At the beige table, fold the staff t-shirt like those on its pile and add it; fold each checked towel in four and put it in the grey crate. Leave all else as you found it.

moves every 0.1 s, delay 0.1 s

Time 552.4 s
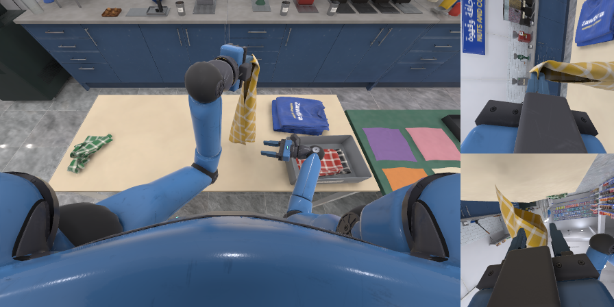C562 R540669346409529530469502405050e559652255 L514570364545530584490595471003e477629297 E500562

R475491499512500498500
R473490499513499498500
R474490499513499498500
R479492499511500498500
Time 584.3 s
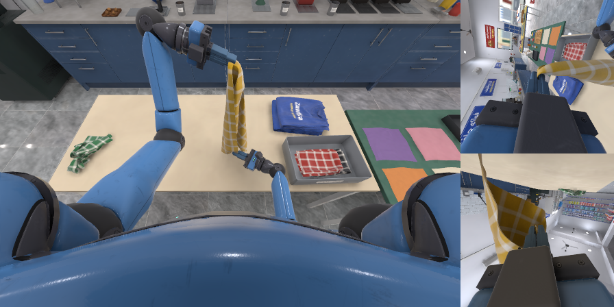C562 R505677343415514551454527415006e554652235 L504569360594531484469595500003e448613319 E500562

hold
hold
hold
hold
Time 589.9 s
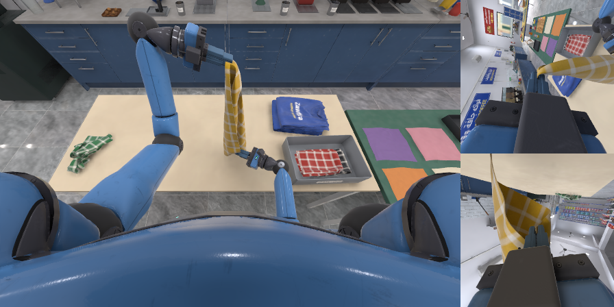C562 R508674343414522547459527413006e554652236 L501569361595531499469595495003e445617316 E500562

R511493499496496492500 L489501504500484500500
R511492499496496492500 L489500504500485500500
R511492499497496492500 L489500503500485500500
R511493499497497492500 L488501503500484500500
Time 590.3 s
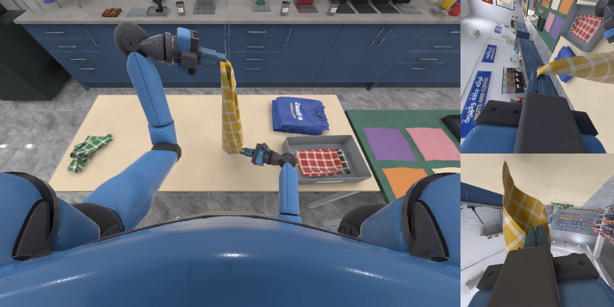C562 R513671343416535541467527409006e554653240 L496570363592531522471595488003e443622312 E500562

R512492499496497492500 L488501503500484500500
R511492499497497492500 L487501503500485500500
R510490502499498492500 L485502505500485501500
R509487506501499491500 L482504507500485501500
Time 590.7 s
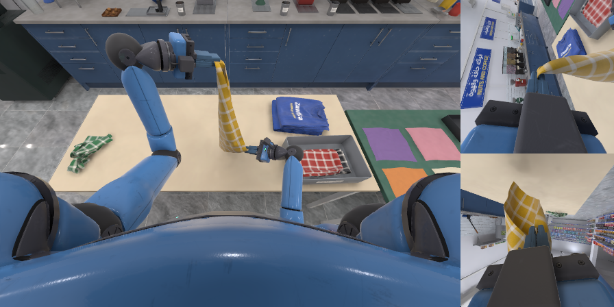C562 R518668342419547535475526407006e554653244 L490570364584531544475595481003e442626309 E500562

R508485510503501490500 L478506508499484501500
R506483513505503489500 L474508509499484502500
R506482513505504489500 L473509509499485503500
R506481513506503489500 L472509510499485502500
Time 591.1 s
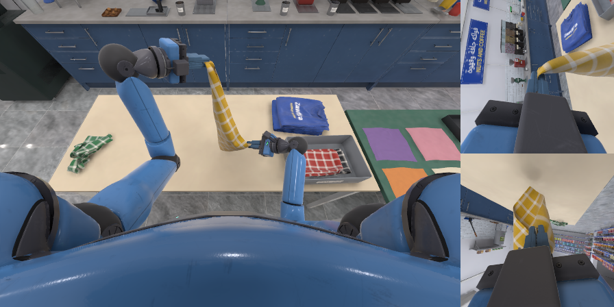C562 R522661347428558538478533408006e555653249 L480573368571533562478594475003e441629305 E500562

R506481514506503489500 L473509509499484502500
R506482514506504489500 L473509509499484502500
R507482514506504489500 L473508509499485502500
R507481513506503489500 L472509509498485503500
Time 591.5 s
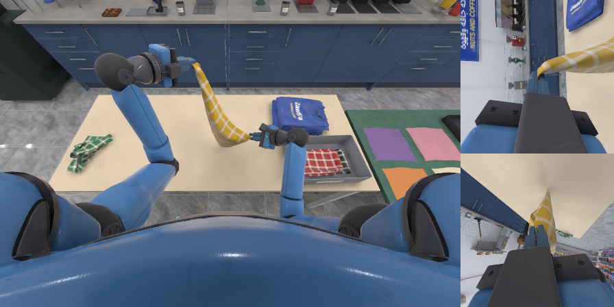C562 R525653353441565547480545413006e555652254 L468577372553536577482593468003e440632302 E500562

R506481513506503489500 L472509509499484503500
R506481514506504489500 L472509509499484502500
R505482515505504489500 L474512508498486502500
R502483516505503490500 L474518508496488502500
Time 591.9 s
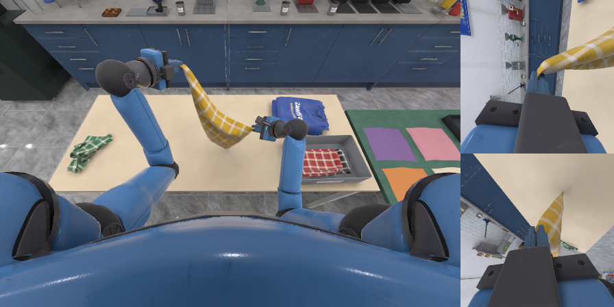C562 R528645359455569556484556419006e554651261 L456581376532540586487592463003e440634300 E500562

R499486519504503491500 L475524509494491502500
R496488521503504491500 L476529510493493501500
R495488522502504491500 L476532510492494501500
R495488521502503492500 L476532510492494501500
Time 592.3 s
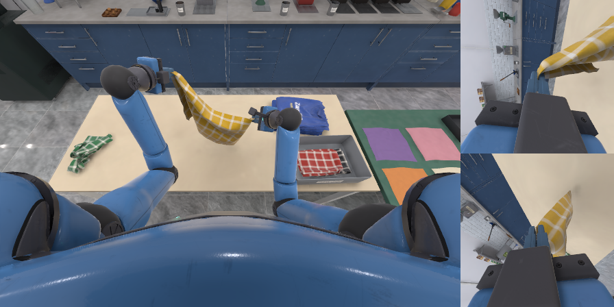C562 R527638367469571563488563423006e552649271 L444592380518547586491588453003e438636296 E500562

R495487521503503492500 L477531509492494501500
R496487521503504491500 L477531509492494501500
R496487521502504491500 L477531509492495501500
R495487521502504492500 L476531509492495501500
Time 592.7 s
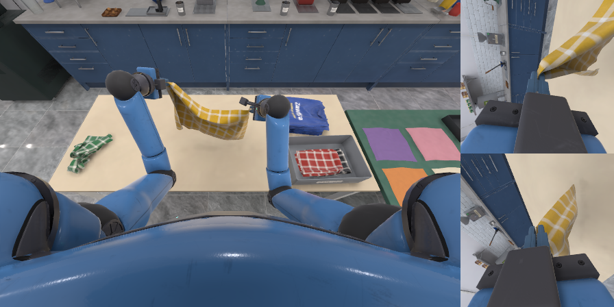C562 R525633377482573566493566426006e547645281 L434606385510558581494581442003e437638293 E500562

R495487521503503492500 L476531509492494501500
R496488520503503491500 L477530508493494502500
R497490516502503493500 L482524506494495501500
R498492511502502495500 L487517504496496501500
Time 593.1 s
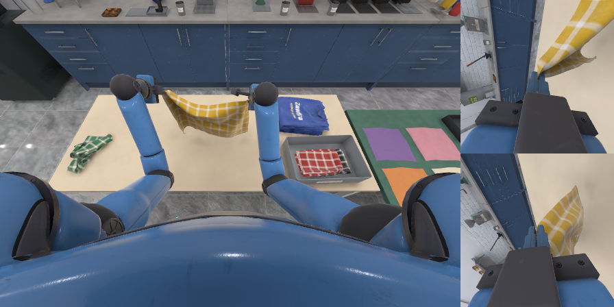C562 R523628387495572569498569428006e542640289 L423620389503568574498574433003e435638292 E500562

R499495505 L494508502498498501500
R500498501
hold
hold
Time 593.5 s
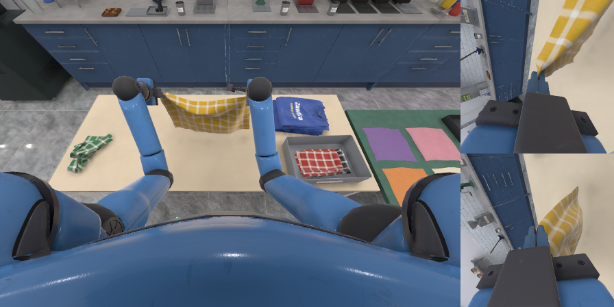C562 R523625390500571571500571429006e540638292 L420625390500571571500571429003e434638292 E500562

hold
hold
hold
hold
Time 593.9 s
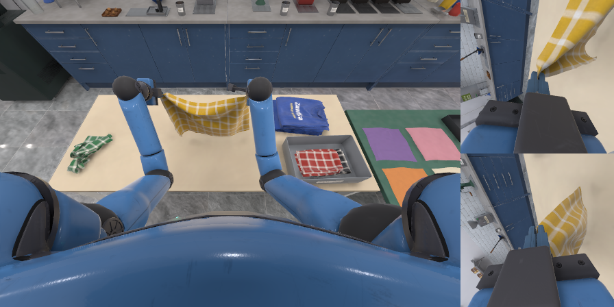C562 R523625390499571571500571429006e540638292 L420625390500571571499571429003e434638292 E500562

hold
hold
hold
hold
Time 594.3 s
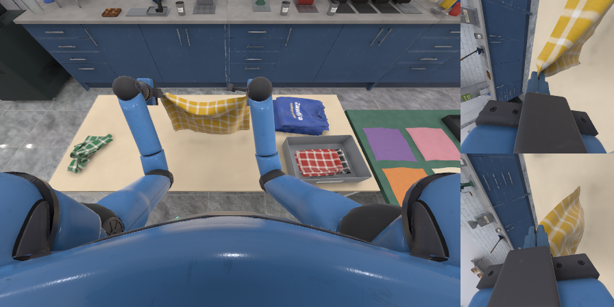C562 R523625390499571571500571429006e540638292 L420625390500570571499571430003e434638292 E500562

hold
hold
hold
hold
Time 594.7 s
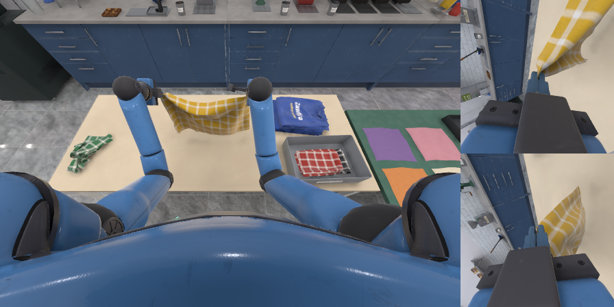C562 R523625390499571571500571429006e540638292 L420625390500570571499571430003e434638292 E500562

hold
hold
hold
hold
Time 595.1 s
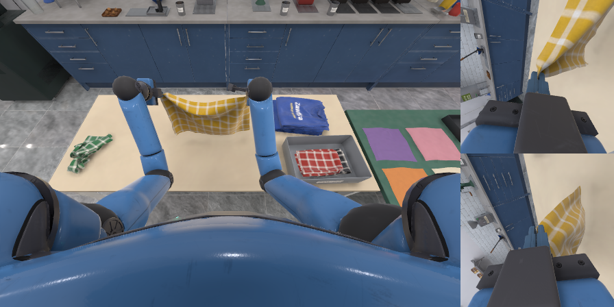C562 R523625390499571571500571429006e540638292 L420625390500570571499571430003e434638292 E500562

hold
hold
hold
hold
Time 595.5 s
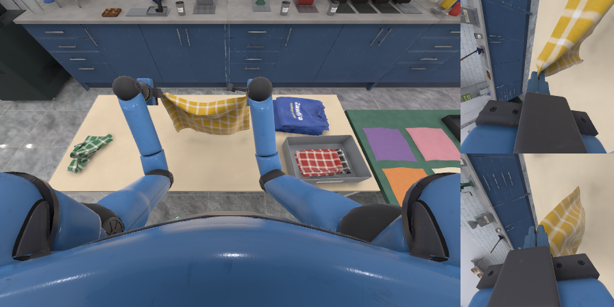C562 R523625390499571571500571429006e540638292 L420625390500570571499571430003e434638292 E500562

hold
hold
hold
hold
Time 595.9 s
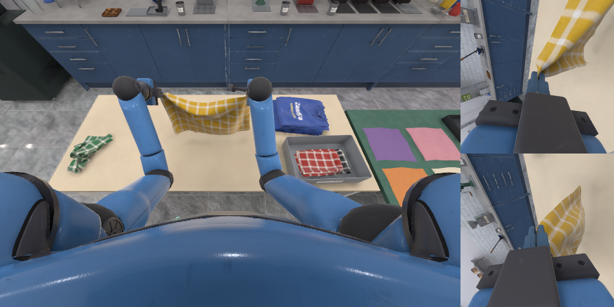C562 R523625390499571571500571429006e540638292 L420625390500570571499571430003e434638292 E500562

hold
hold
hold
hold
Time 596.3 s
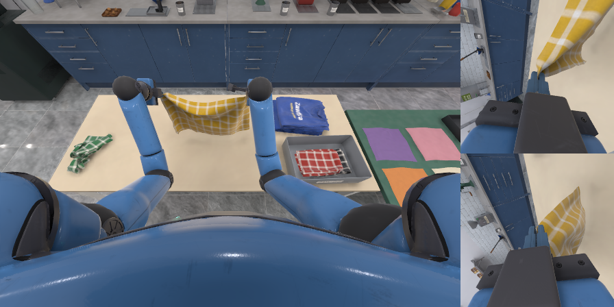C562 R523625390499571571500571429006e540638292 L420625390500570571499571430003e434638292 E500562

hold
hold
hold
hold
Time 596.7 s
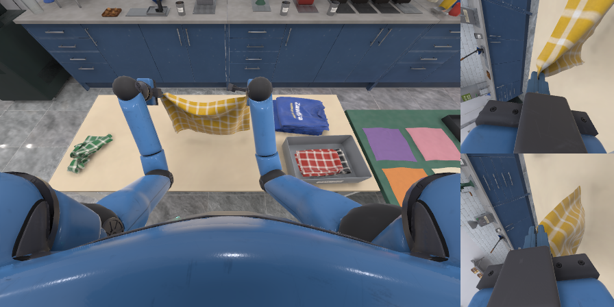C562 R523625390499571571500571429006e540638292 L420625390500570571499571430003e434638292 E500562

hold
hold
hold
hold
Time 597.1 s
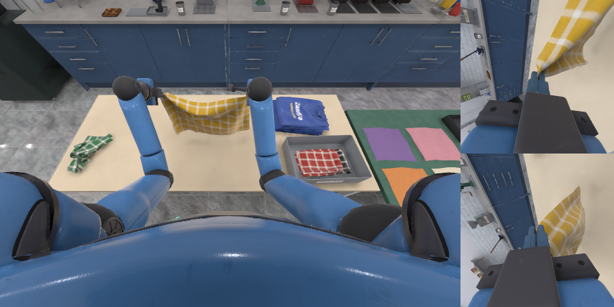C562 R523625390499571571500571429006e540638292 L420625390500570571499571430003e434638292 E500562

hold
hold
hold
hold
R501500501499500500500 L498500501
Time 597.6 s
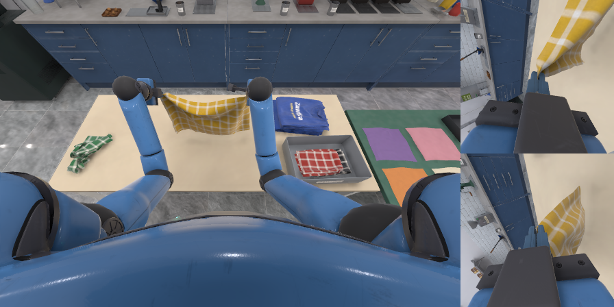C562 R523625390499571571500571429006e540638292 L420625390500570571499571430003e434638292 E500562

R503500503 L497500503499500500500
R505500506499500500500 L495499505498500500500
R506500507498500500500 L494499507498500500500
R507499507497500500500 L494499508498500500500
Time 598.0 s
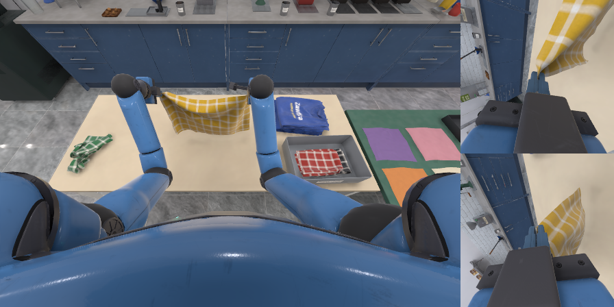C562 R524626392500572569500569428006e540637294 L418625392500572570500570428003e434637294 E500562

R507499507 L494500507498500500500
R506500505499500500500 L494499505498500500500
R503500503499500500500 L496499503
R501499501499500500500
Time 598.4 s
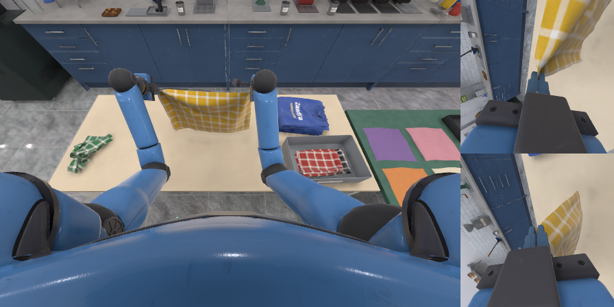C563 R527626394500574567500567426006e541635296 L415625395500574567500567426003e432634297 E500562

hold
hold
hold
hold
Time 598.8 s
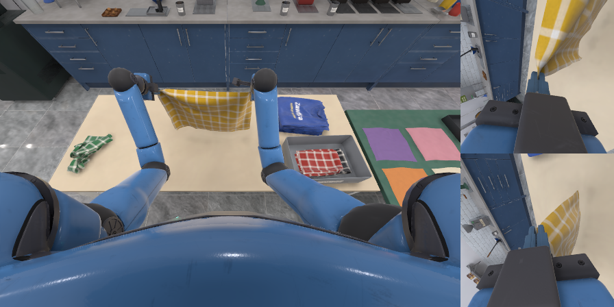C562 R527626395500574567500567426006e541635297 L415625395500574567500567426003e432634297 E500562

hold
hold
hold
hold
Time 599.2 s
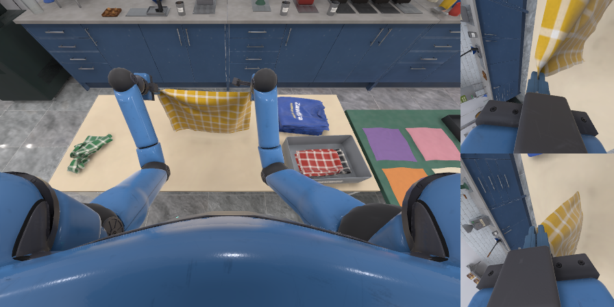C562 R527626395500574567500567426006e541635297 L415625395500574567500567426003e432634297 E500562

hold
hold
hold
hold
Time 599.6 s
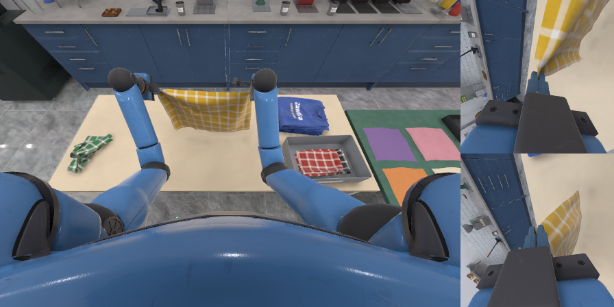C562 R527626395500574567500567426006e541635297 L415625395500574567500567426003e432634297 E500562

hold
hold
hold
hold
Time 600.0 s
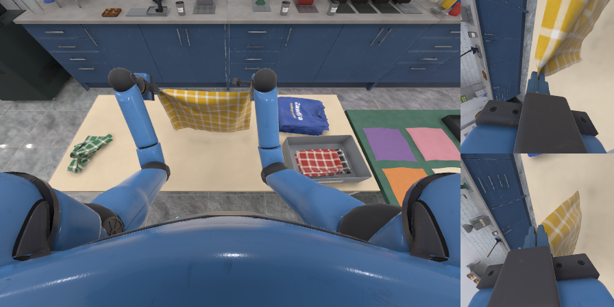C562 R527626395500574567500567426006e541635297 L415625395500574567500567426003e432634297 E500562

hold
hold
hold
hold
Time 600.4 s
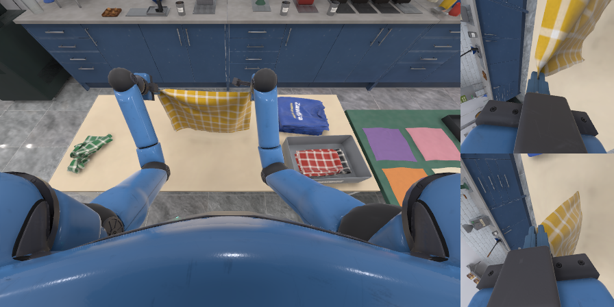C562 R527626395500574567500567426006e541635297 L415625395500574567500567426003e432634297 E500562

hold
hold
hold
hold
hold
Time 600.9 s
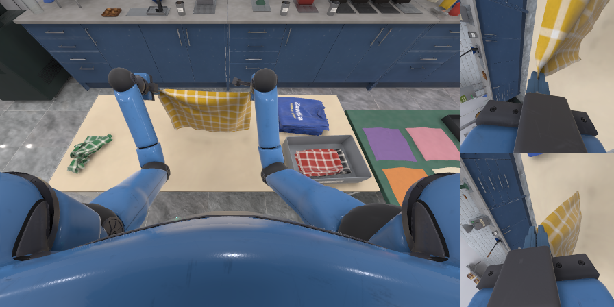C562 R527626395500574567500567426006e541635297 L415625395500574567500567426003e432634297 E500562

hold
hold
hold
hold
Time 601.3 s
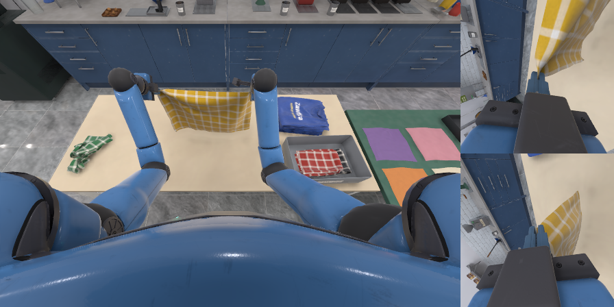C562 R527626395500574567500567426006e541635297 L415625395500574567500567426003e432634297 E500562

hold
R501499503 L500501503499500500500
R500496517498500500500 L500507517497500500500
R500494532496500500500 L500512532496500500500
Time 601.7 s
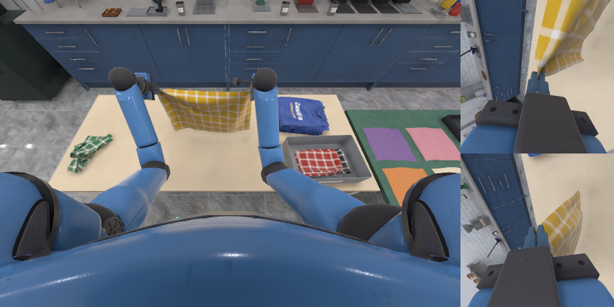C562 R527625397500575566500566425006e541634298 L415626397500575567500567425003e432634298 E500562

R500495539496500500500 L500513539497500500500
R500499535498500500500 L501513535498500500500
R500506505499500500500 L501515506498500500500
R500513472499500500500 L500517473498500500500
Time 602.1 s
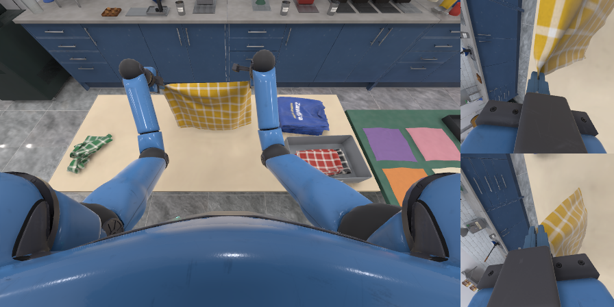C563 R527624410500578562500562422006e541624308 L415632410500578563499563422003e432626305 E500562

R500517453 L500518453
R500518447 L500518447
R500521447 L500518448
R500524450499500500500 L500519451
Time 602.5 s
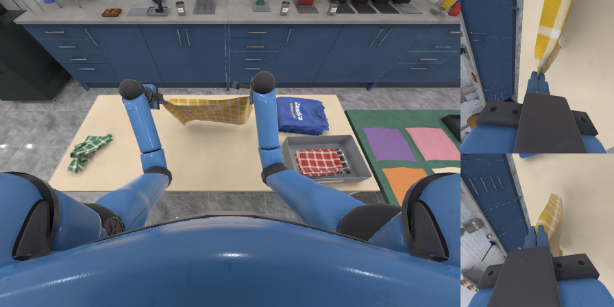C562 R527632391500578562500562422006e542635298 L415640392500578562500562422003e433637294 E500562

R499525453 L499519453
R500525453 L500517453
R500525451498500500500 L500517451499500500500
R500526450497500500500 L500519450497500500500
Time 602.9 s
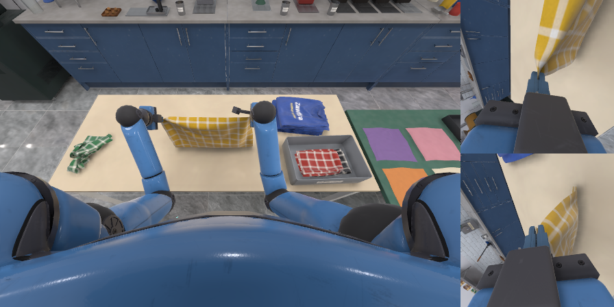C563 R527643369500579561500561421006e545646276 L415648369500579562500562421003e436647274 E500562

R500527452496500500500 L499522452495500500500
R500530454494500500500 L500525454494500500500
R500532456492500500500 L500528456492500500500
R500533457490500500500 L500530457491500500500
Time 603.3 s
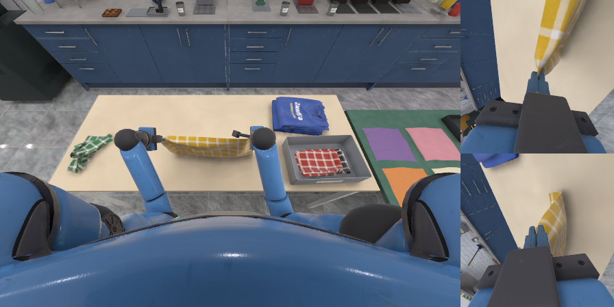C562 R527656348500583556500556417006e550652256 L415659349500583556500556417003e442652256 E500562

R500534458489500500500 L500531458490500500500
R499535458489500500500 L499532459488500500500
R499535459487500500500 L499532460486500500500
R500535460484500500500 L500533460485500500500
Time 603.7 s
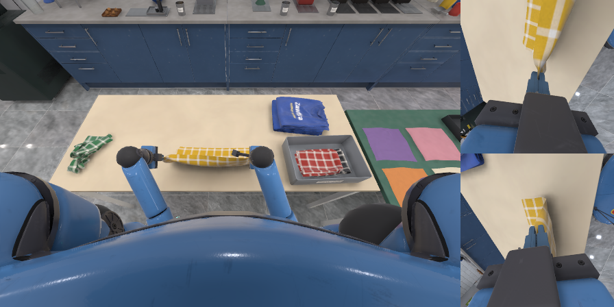C562 R527672329500591541500541409006e556653241 L415673330500591541500541409003e448653242 E500562

R500535461484500500500 L500533461484500500500
R500534463484500500500 L500532463484500500500
R500529467486500501500 L500528467486500500500
R499524472490500501500 L499523472489500501500
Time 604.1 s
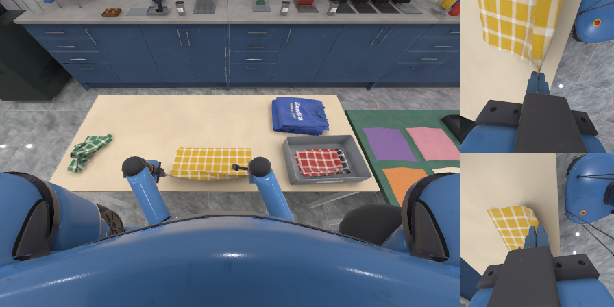C562 R527687312500598519500519402006e560652233 L415687313500598519500519402003e452652235 E500562

R500517479493500500500 L500516480493500501500
R500510487495500500500 L500510487495500500500
R500504494497500500500 L500505494
R500501498 L500501499
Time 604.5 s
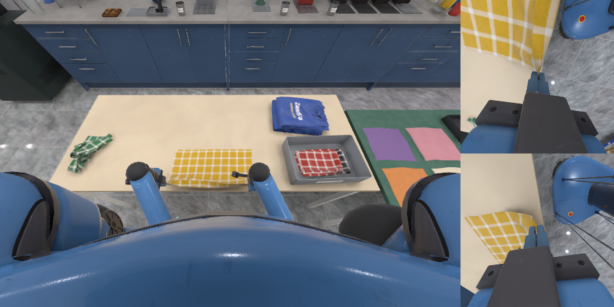C562 R527694304500600509500509400006e562651229 L415694305500600509499509400003e454652232 E500562

L500500500
hold
hold
hold
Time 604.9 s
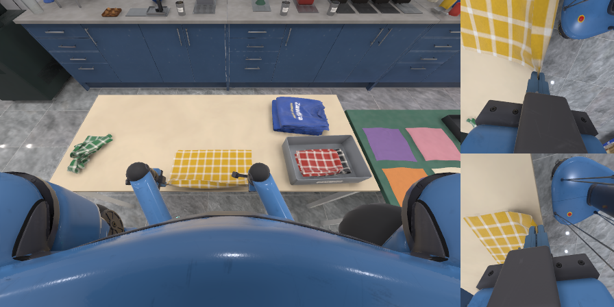C562 R527694304500600508500508400006e562651229 L415694305500600509499509400003e454652231 E500562

hold
R500492515499500500500 L500495513498500500500
R500485530498500500500 L501491527496500500500
R499484538496500500500 L501491536494500500500
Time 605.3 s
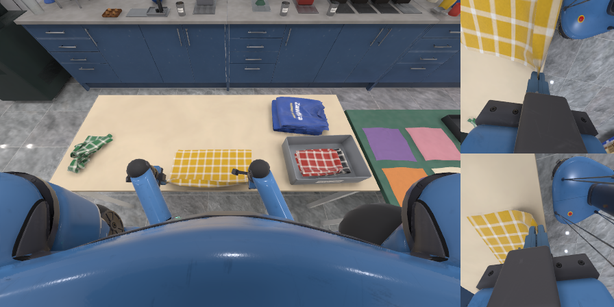C562 R527691309499600508500508400006e560652232 L415692309499600507499507400003e452652235 E500562

R500486542496500500500 L500494539493500500500
R501490546496500500500 L500497541493500500500
R501496547495500500500 L501500541493500500500
R501505547495500500500 L502504541493500500500
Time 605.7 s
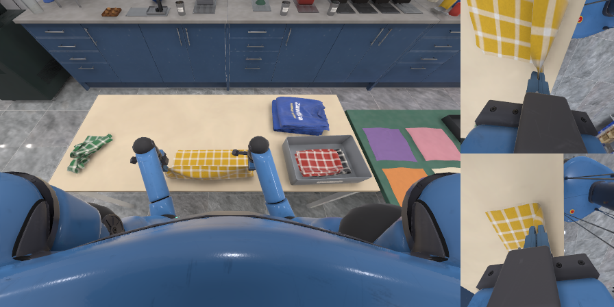C563 R527686327499600501500501400006e552652251 L415690326499600497500497400003e444652252 E500562

R501513547495500500500 L502510541494500500500
R501520546494500500500 L501516539494500500500
R501525543494500500500 L500520536494499500500
R501530537495500500500 L500523532495500500500
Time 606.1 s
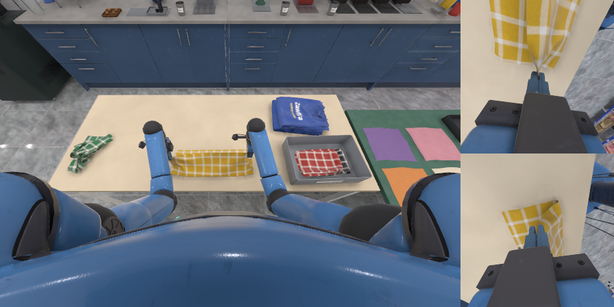C562 R527693348499600490500490400006e547647274 L416696344499599486500486401003e438648273 E500562

R500532532495500500500 L501525527496500500500
R500530525495500500500 L501525521498500500500
R500528518496500500500 L501524516499500500500
R501523511498500500500 L501520511
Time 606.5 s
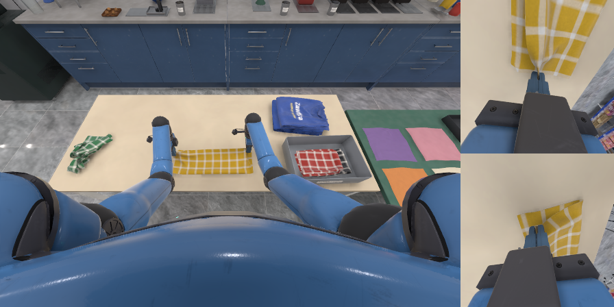C563 R527707361500598481500481402006e544638293 L416707355499598479500479402003e435640289 E500562

R501516505499500500500 L501514507
R500509502 L500508503
R500503500
hold
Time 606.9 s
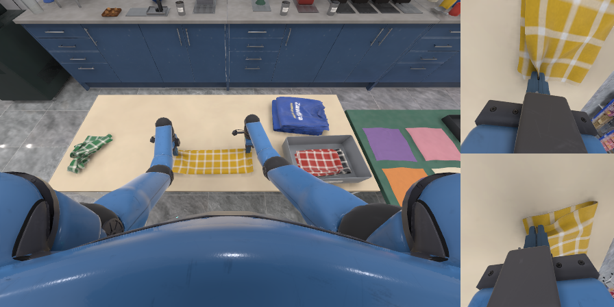C563 R528713364499598479500479402006e543632301 L416713358499598479500479402003e435637294 E500562

hold
hold
hold
hold
hold
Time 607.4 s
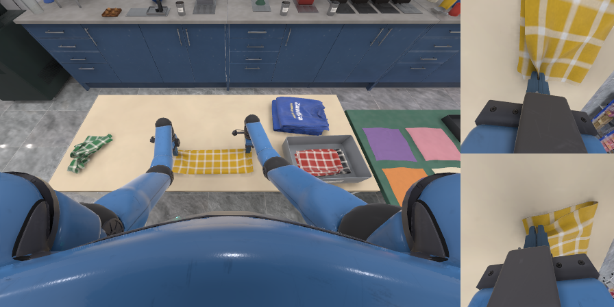C562 R528713364500598479500479402006e543632301 L416713358499598480500480402003e435637294 E500562

R500499500500500500535 L501499500500500500540
R500499501 L501499501500500500540
R500499502 L500499502501500500540
R500499503502500500500 L500499503502500500540
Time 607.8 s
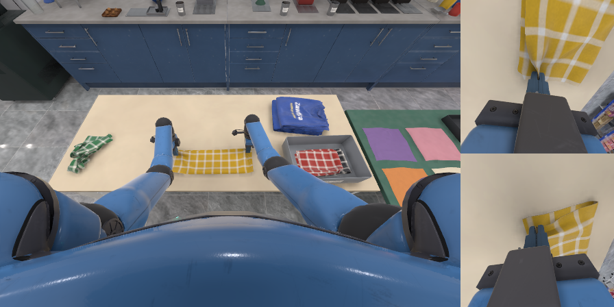C562 R528713364500598479500479402006e543632301 L416713359499598480500480402003e435637295 E500562

R500498504504500500500 L500498505503500500540
R500498504504500500500 L500497506504500500530
R500496505504500500500 L500495507504500500500
R500494506505500500500 L500494508505500500500
